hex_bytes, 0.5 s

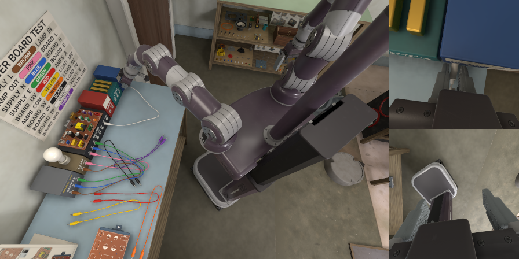R 479 646 684, 0 100 0, 97 0 24, 94. L -373 824 687, -49 87 10, 19 -1 98, 18. Base. Camera 872, 3 90 44, 100 -4 0

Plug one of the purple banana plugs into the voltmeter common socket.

7FE8007FF80080080000079771D5E572F80495DCD4800800800
